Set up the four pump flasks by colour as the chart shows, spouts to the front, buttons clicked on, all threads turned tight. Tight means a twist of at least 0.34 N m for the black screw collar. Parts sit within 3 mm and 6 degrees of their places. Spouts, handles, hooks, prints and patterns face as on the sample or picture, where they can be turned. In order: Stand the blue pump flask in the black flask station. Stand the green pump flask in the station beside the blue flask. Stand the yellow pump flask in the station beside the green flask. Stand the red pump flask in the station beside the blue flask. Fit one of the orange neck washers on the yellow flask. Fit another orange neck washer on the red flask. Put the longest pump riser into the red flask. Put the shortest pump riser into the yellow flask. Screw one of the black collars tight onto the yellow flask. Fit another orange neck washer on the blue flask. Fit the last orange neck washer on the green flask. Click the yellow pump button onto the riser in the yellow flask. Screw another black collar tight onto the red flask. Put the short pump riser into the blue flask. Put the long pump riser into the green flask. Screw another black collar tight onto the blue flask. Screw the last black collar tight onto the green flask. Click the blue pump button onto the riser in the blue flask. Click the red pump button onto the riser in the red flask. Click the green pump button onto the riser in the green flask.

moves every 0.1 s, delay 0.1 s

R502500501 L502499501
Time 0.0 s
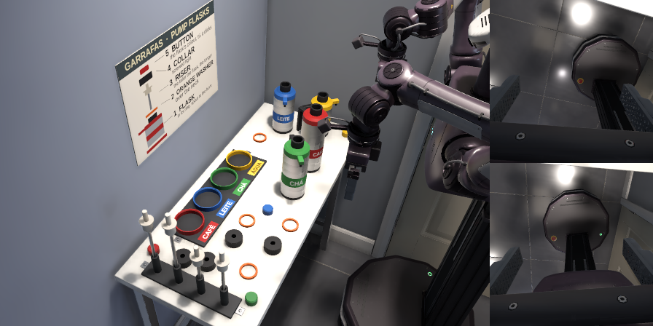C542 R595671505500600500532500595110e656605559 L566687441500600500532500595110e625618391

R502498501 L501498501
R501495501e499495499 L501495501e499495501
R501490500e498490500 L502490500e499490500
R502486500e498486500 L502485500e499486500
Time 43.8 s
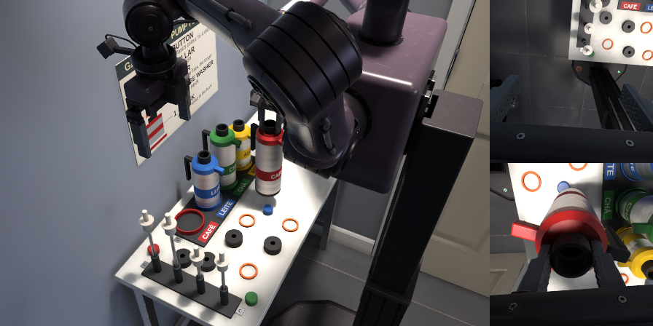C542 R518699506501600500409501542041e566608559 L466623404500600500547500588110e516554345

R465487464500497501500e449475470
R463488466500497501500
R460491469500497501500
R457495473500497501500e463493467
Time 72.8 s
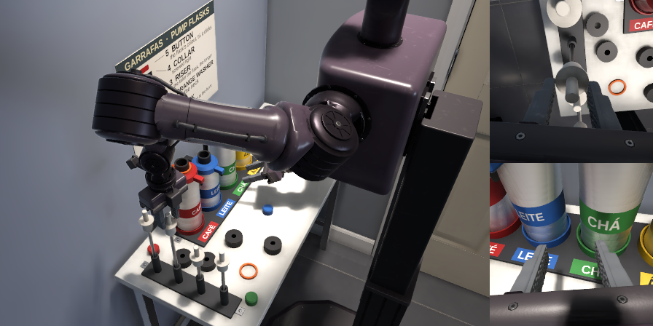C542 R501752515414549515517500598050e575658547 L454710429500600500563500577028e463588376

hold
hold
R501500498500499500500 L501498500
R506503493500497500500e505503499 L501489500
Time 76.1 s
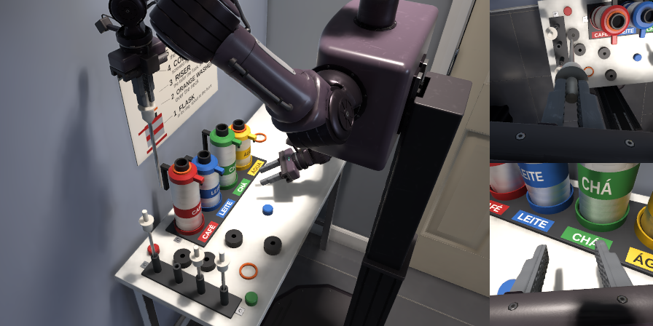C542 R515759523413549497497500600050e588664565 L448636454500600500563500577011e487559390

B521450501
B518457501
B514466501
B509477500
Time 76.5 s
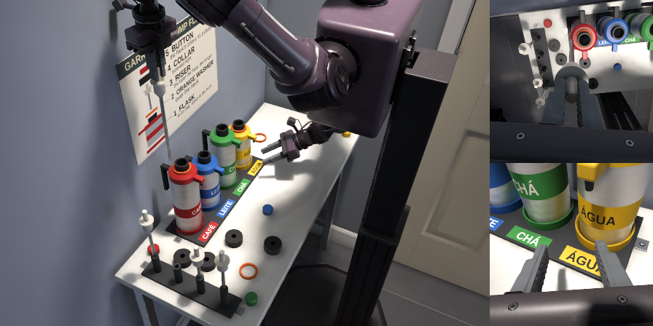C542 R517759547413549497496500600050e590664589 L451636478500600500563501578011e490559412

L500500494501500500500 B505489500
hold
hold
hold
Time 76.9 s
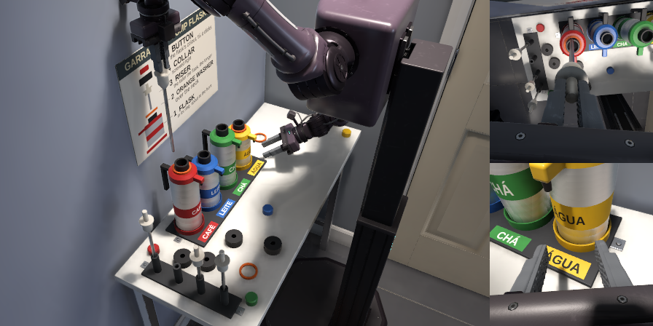C542 R518759554413549496496501600050e591664596 L451636485500600500563500578011e490560418

hold
hold
hold
hold
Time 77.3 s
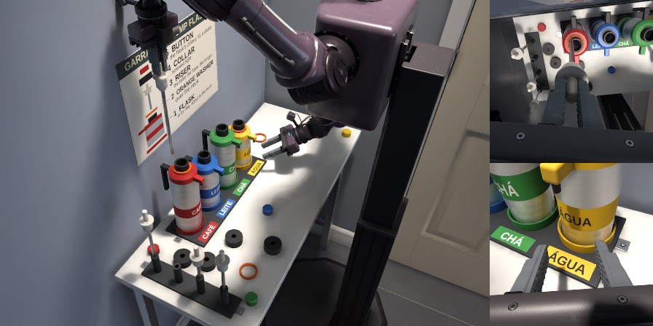C542 R517759552413549497496500600050e591664595 L451636483500600501563500578011e490560419

hold
hold
L506503496500499500500
L511506496500498500500
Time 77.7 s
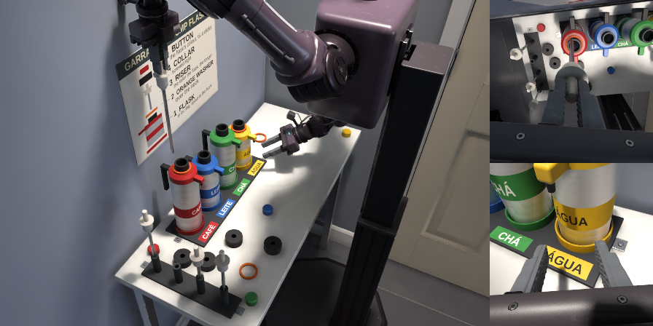C542 R518759554413549497496500600050e591664596 L451636484500600500563500578011e490560419

L513506497500498500500
L513506497500498500500
L509504498
hold
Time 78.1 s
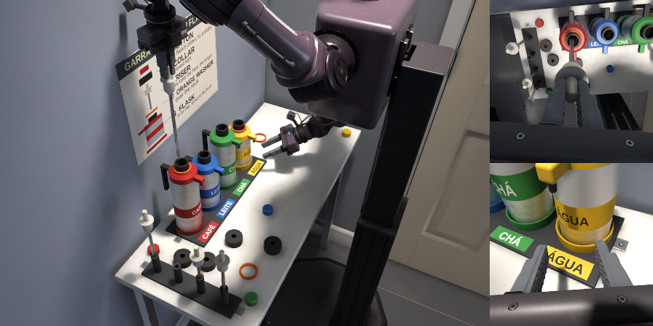C542 R518759553413549497496500600050e591664596 L456639483500600500561500579011e490561415

hold
hold
L501509499
L502521498
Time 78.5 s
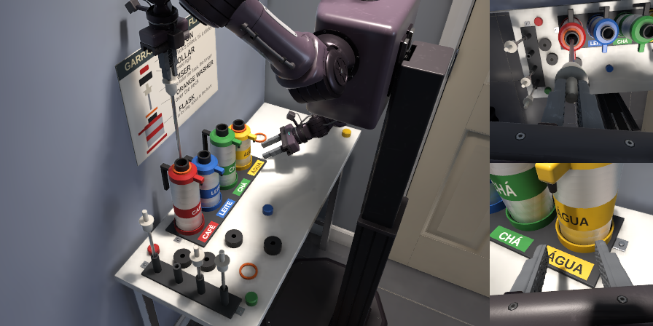C542 R518759553413549497496500600050e591664596 L456639483500600500561500580011e490561415

L502535498
L501546499
L501551499
L501552499
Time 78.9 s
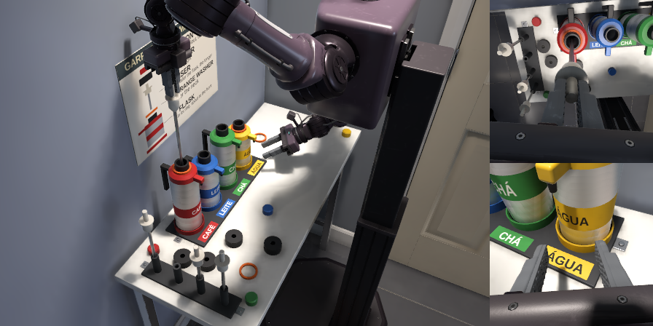C542 R518759553413549497496500600050e591664596 L457654482500600500561500580011e485566415

L501552500
L502551500
L502551499
L501550499e482524512
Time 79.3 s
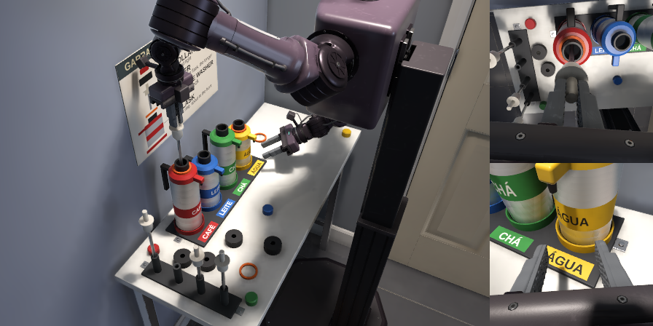C542 R517759553413549497496500600050e591664596 L456677482500600500560500580011e478574418

L501541500
L501531500
L501521499
L502515499
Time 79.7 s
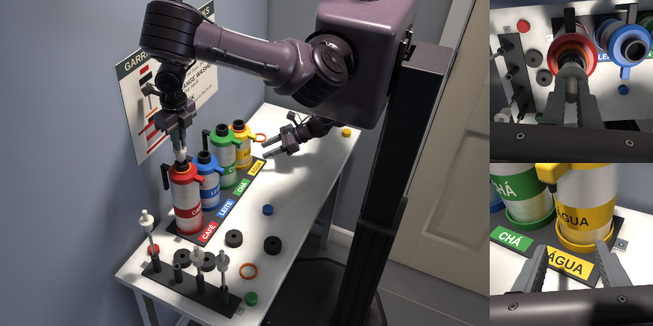C542 R517759553413549497496500600050e591664596 L456696483500600500560500580011e471583423

L501512500
L501512499
L501512499
L501511499
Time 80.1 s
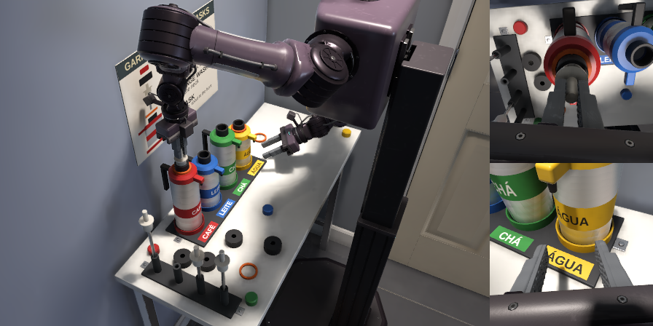C542 R518759553413549497496500600050e591664596 L457703482500600500560500580011e469586425

L501506499
hold
hold
L501500499500500500516
hold
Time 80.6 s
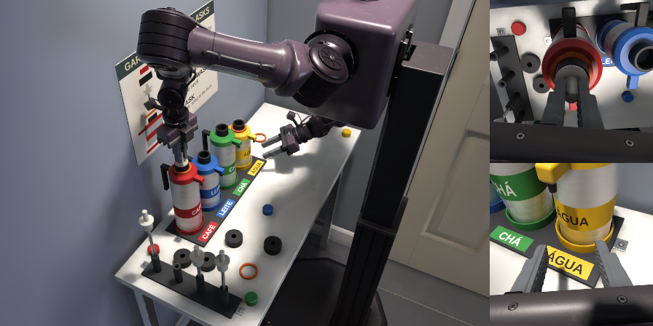C542 R518759553413549497496500600050e591664596 L457706482500600500560500580011e469588426

hold
hold
hold
hold
hold
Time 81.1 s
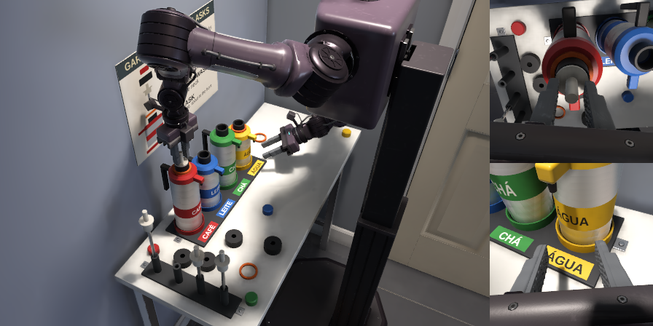C542 R518759553413549497496500600050e591664596 L457706482500600500560500580027e468588426

hold
L501491500
L501482499500500500508
L503476495
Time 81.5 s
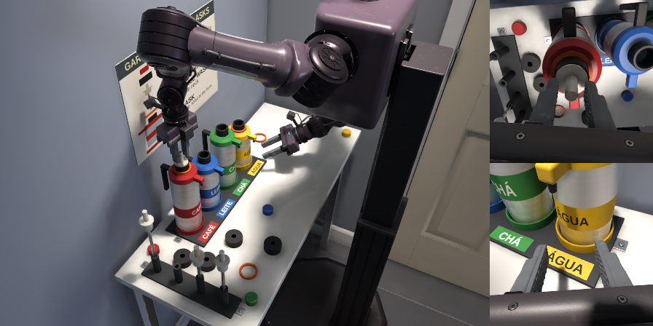C542 R517759553413549497496500600050e591664596 L456703483500600500561500580027e469587426

L506476488
L509483476
L512492464
L513501457
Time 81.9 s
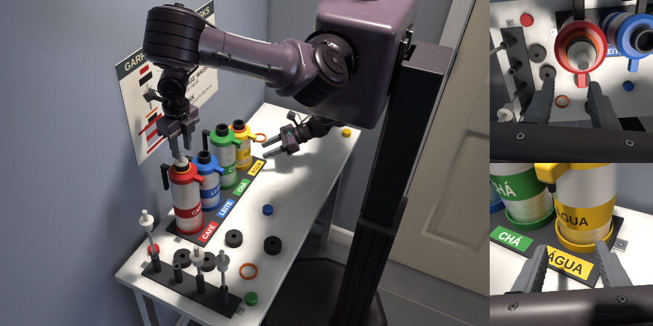C542 R518759553413549497496500600050e591664596 L459695475500600500560500580035e473583417

L513508455
L512514455500501500500
L511518457
L510520457
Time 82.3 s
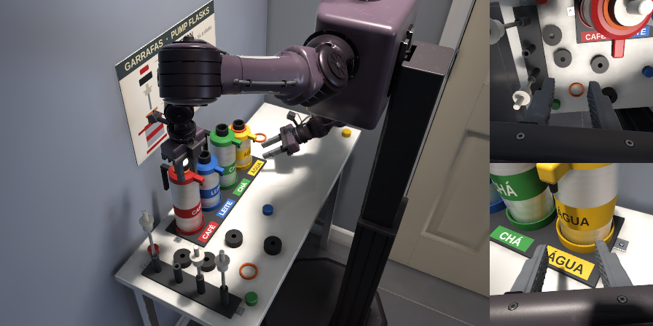C542 R518759553413549497496500600050e591664596 L464700456500600501561499579035e481588398

L509519459499501500500
L508515467
L506511475e520523479
L505509478500501500500e514499490
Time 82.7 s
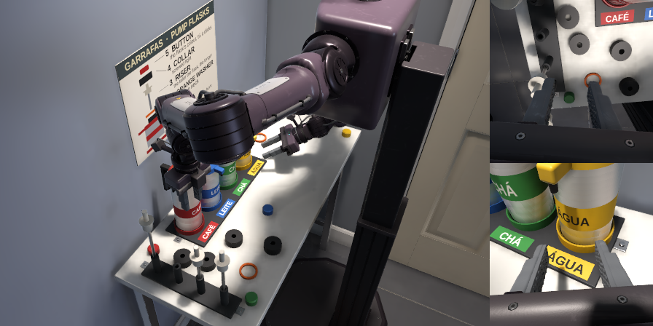C542 R518759553413549497496500600050e591664596 L468708440500600501562499578035e492601382

L505509477e506475502
L506512469e505467506
L507515464499501500500e505472505
L505512468
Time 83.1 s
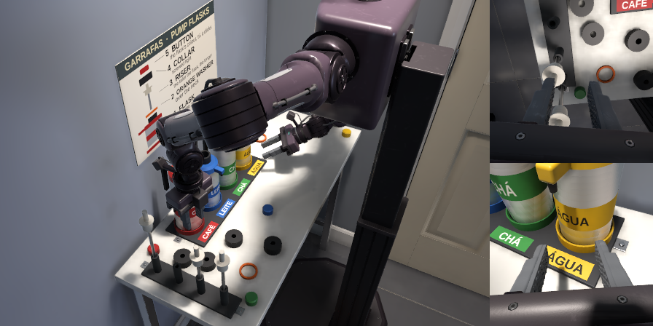C542 R517759553413549497496500600050e591664596 L469713428501600500563499578035e497594381

L505508478
L503504489
hold
hold
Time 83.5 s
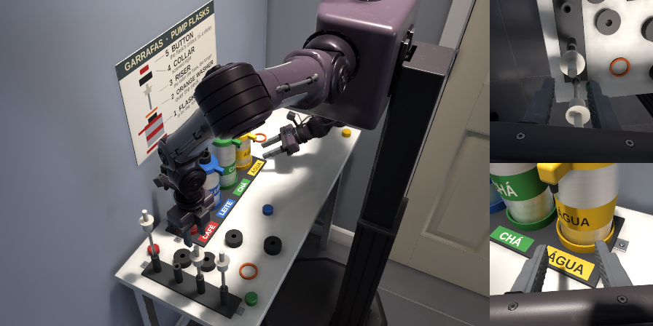C542 R518759553413549497496500600050e591664596 L471716420500600500564500577035e498589382

hold
hold
hold
hold
L502499501
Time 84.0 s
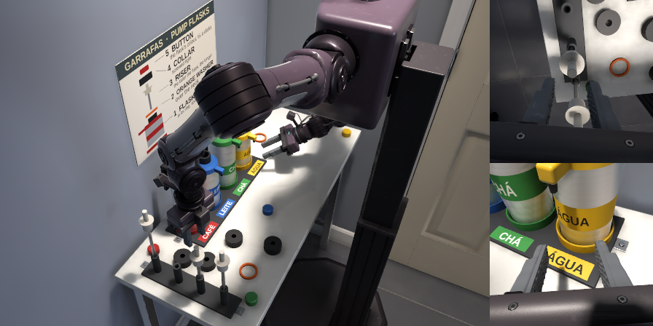C542 R517759553413549497496500600050e591664596 L471716420500600500564500577035e498589382

hold
hold
hold
Le503505496
Le507511491
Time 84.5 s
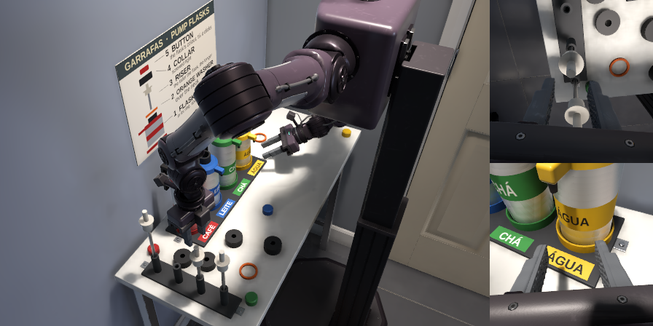C542 R517759553413549497496500600050e591664596 L471716421500600500564500577035e498589382

Le509515488
Le509516489
Le509516490
Le508515491
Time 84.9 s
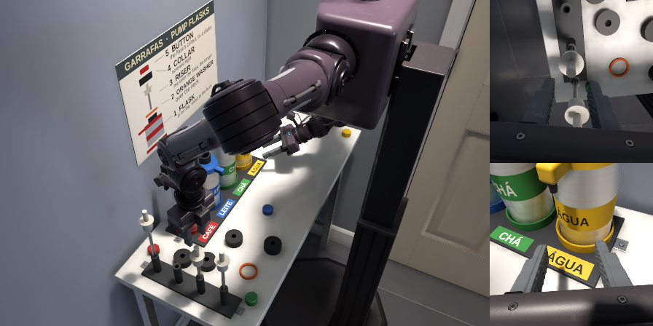C542 R518759553413549497496500600050e591664596 L471716421500600500564500577035e502594378

Le506513493
Le505513494
L502500500e506512494
Le506511495
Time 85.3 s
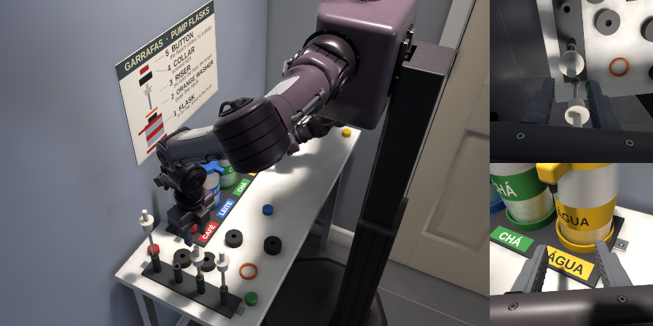C542 R517759553413549497496500600050e591664596 L471716421500600500564500577035e505599374

Le505511496
hold
Le503508497
Le505511496
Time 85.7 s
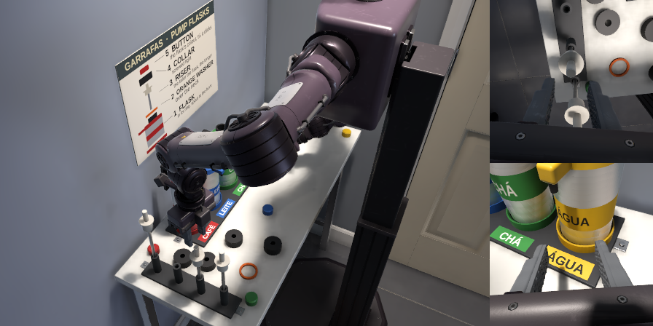C542 R518759553413549497496500600050e591664596 L471716421500600500564500577035e507603373

hold
Le503508497
hold
Le502510498
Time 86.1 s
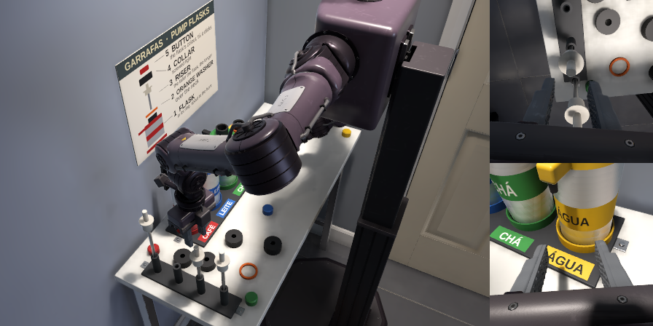C542 R517759553413549497496500600050e591664596 L471716421501600500564500577035e509607371

hold
Le504508497
Le504509497
Le504509497
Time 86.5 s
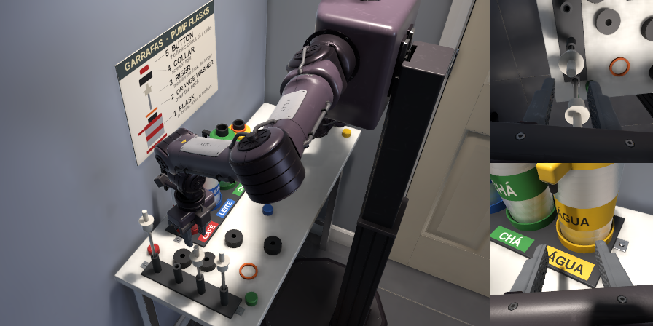C542 R517759553413549497496500600050e591664596 L471717421501600500564500577035e511610370

hold
Le504508498
Le505511498
Le506515498
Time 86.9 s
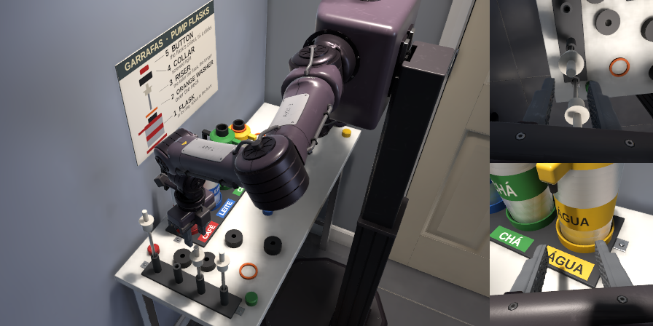C542 R518759553413549497496500600050e591664596 L471716421500600500564500577035e512612370

L501499502
hold
hold
hold
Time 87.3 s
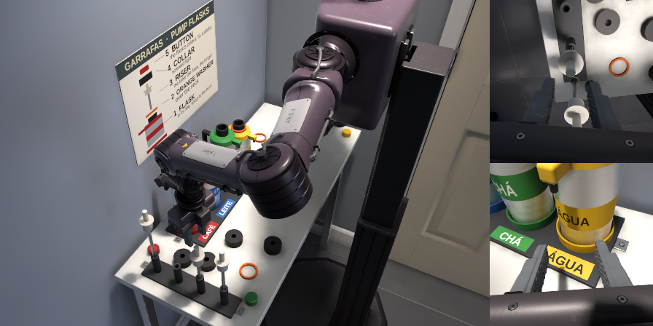C542 R518759553413549497496500600050e591664596 L471716421500600500564500577035e514616369

L501505500
L501512499
L501519500
L501523500
